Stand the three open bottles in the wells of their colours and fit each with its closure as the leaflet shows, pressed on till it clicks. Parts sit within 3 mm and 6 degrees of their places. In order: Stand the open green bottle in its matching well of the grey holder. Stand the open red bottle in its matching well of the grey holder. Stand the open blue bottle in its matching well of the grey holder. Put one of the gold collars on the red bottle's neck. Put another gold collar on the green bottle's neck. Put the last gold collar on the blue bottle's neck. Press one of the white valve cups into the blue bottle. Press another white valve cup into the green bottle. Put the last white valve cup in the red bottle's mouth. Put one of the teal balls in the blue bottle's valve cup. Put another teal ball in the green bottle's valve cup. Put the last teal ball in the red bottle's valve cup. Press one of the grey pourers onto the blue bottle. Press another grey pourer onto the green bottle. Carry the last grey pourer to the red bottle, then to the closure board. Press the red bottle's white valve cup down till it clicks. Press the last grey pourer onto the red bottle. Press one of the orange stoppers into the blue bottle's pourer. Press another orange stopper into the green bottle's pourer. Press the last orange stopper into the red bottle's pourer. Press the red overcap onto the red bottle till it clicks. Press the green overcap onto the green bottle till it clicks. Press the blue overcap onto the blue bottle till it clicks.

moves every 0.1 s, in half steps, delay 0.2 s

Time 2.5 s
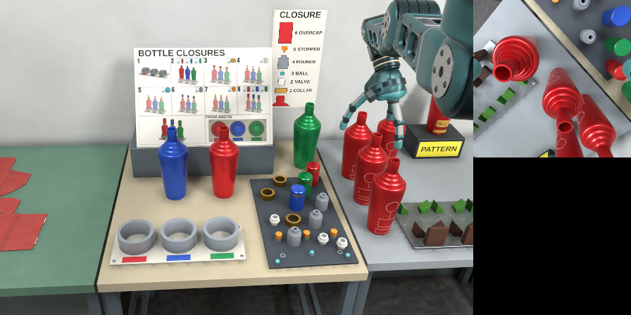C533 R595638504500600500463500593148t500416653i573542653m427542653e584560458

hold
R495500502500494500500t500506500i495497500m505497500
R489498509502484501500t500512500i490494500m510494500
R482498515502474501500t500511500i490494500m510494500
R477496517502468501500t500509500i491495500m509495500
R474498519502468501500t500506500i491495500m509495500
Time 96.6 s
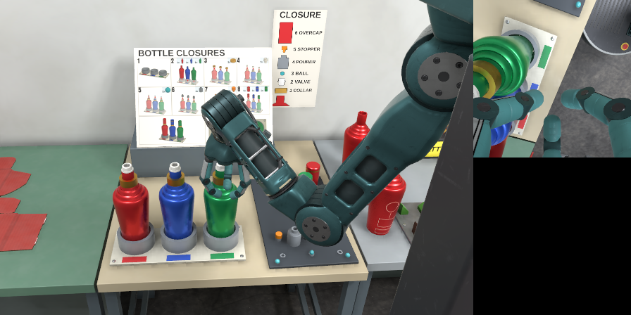C533 R506655454500600500489500401022t500481653i517510652m484509652e553635407

R592552511501510498500
R591554513501510498500
R588554516500508500500
R587556518500508500500
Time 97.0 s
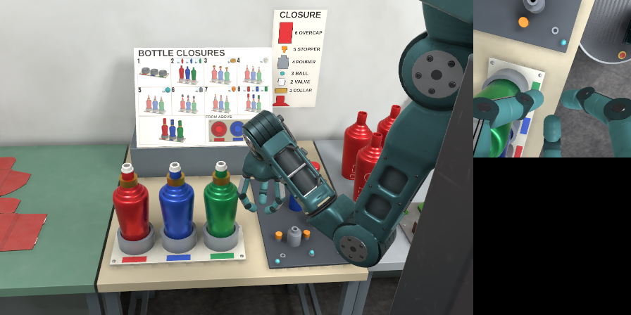C533 R526666456500600500482500402022t500481653i517510652m484509652e569639399

R587558518501510498500
R585556517503510499500
R573548515503508499500
R559540512
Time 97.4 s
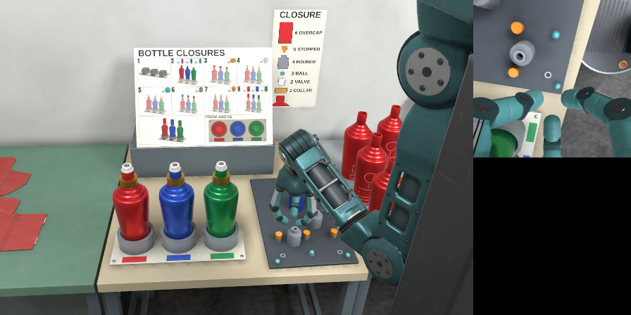C533 R545679459500600499475499403022t500481653i517510652m484509652e577639390

R535522508503502499500
hold
hold
R500500500500500500500
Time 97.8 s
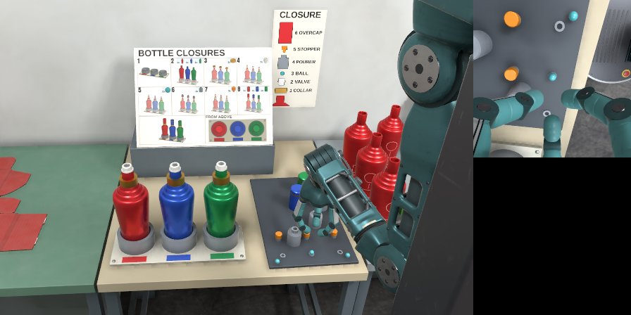C533 R556686462500600500472500404022t500481653i517510652m484509652e579639386

hold
hold
R500530500
R498560499
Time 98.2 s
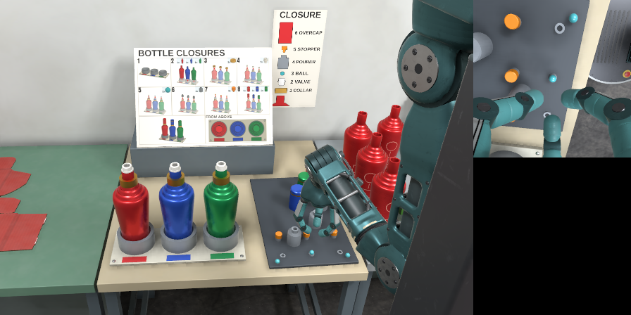C533 R556686462500600500472500404022t500481653i517510652m484509652e579639386

R498570499
R498568499t500502500i498499500m501499501
R500554500t500503499i497498499m502499499
R500538500t500507498i493496497m507496497
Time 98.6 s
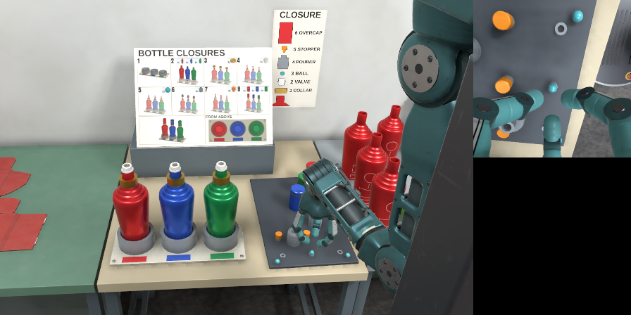C533 R556698461500600500472500404022t500481653i517510652m484509652e579639385

R500518500t500501500i499500500m501499500
Rt500503499i497498499m504498499
Rt500497501i502501502m498501502
Rt500501501i500500501m500500501
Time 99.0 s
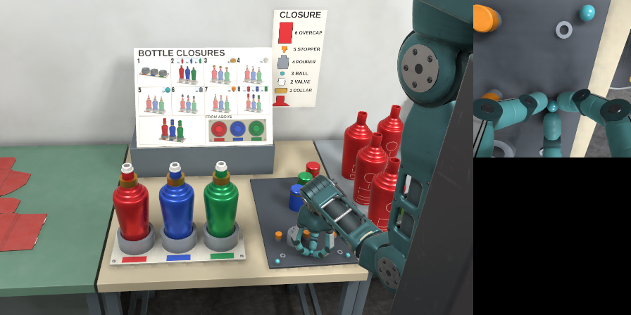C533 R555705461500600500472500404013t500485652i513508651m487507651e579639386

Rt500503501i498499501m502499501
Ri496498500m503498500
Rt500505500i496498500m504498500
Rt500501500i499500500m502499500
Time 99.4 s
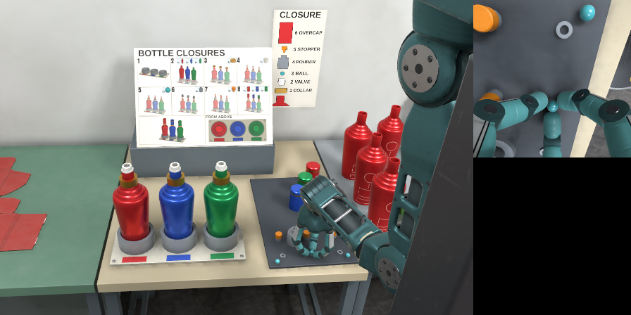C533 R556705461500600500472500404010t500487653i512507653m488507652e579639386

Rt500504498i496498498m504498498
Rt500507496i491495495m508495495
Rt500506497i492496496m507496496
Rt500504498i494497497m505497497
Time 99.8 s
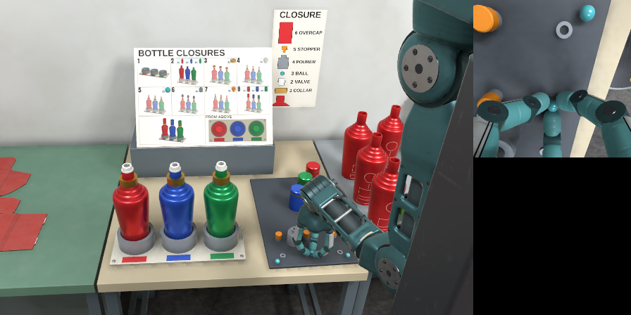C533 R556705461500600500472500404008t500489653i511507653m490506652e579639385

hold
hold
R500480500
R496456501
R479434499500498500500
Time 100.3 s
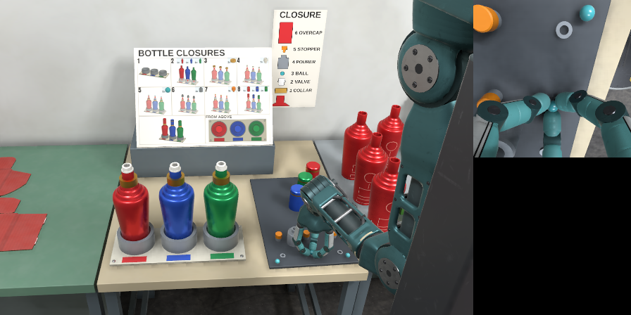C533 R556703461500600500472500404008t500488652i511506652m490506652e579639385

R462420500500496500500
R445416500498494499500t500505498m506497497
R434418500498492499500t500505497i493496496m507496496
R429420498498492499500t500506497i492495495
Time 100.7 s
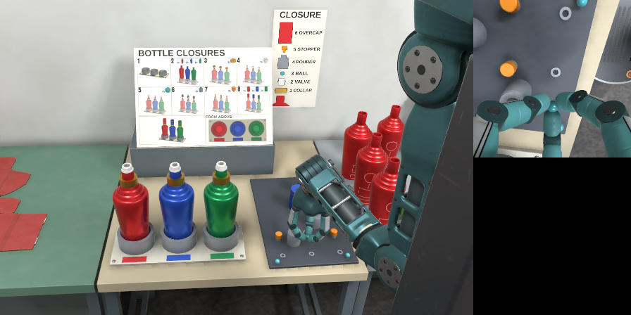C533 R546685461500600500476500403008t500489652i511506652m490506652e578639389

R429422498498492499500
R426422500499492502500
R424424499499492502500
R422428498498490499500
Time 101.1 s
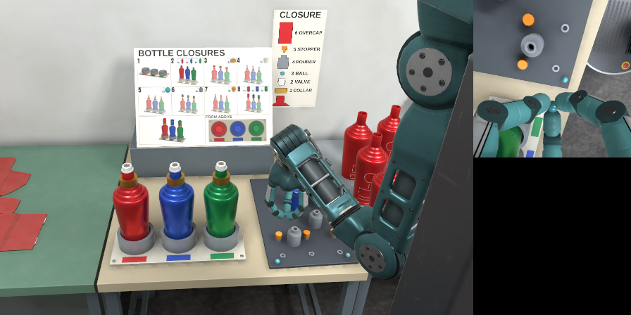C533 R532670461500600500481501402007t500489652i511506652m490506652e570639399

R420430498498490499500
R418432499498492499500
R416434498499494502500
R414442504499494502500
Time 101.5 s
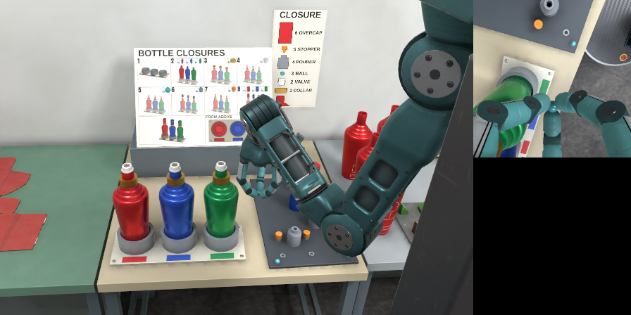C533 R512652460501600500488500401007t500489652i511506652m490506652e554635410

R410450509
R405462518
R402472527500502500500
R401486535500506500500
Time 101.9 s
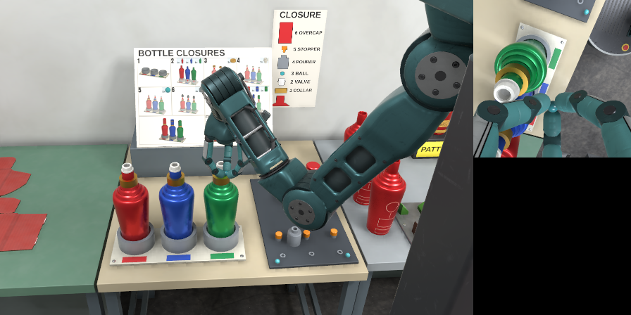C533 R492642463501600500490500400007t500489652i511506652m490506652e537626417

R403498536499506502500
R415504532501506503500
R434508526
R466506513501502503500
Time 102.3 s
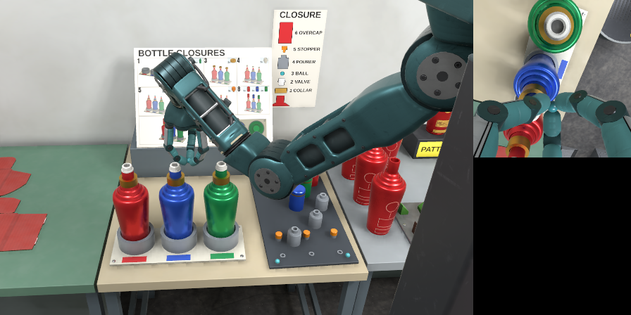C533 R472642470501600499486500401007t500489652i511506652m490506652e522614423

R490502505
hold
hold
hold
